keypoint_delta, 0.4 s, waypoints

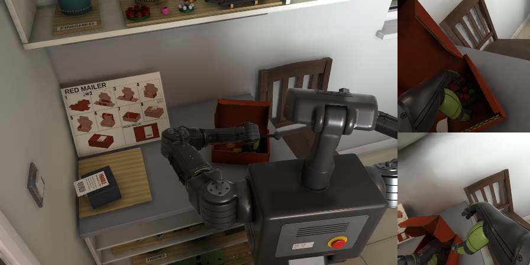R 375 793 1005, -85 50 17, 19 -1 98, 71, tips 15 4 124, 24 89 125, 6 89 125, -10 40 66, -21 39 60. L 197 991 997, 5 100 3, -12 4 -99, 70, tips 15 -4 124, 23 -89 126, 7 -90 125, -10 -40 66, -21 -39 60. Base. Camera 1794, -2 66 75, 100 3 0

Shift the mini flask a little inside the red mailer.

R500500500499500496501500505t500500500i499500500m500500500r500500500l500500500 L500500500503499523497501476t500491500i500509500m500512500r500500500l500500500 B500500500
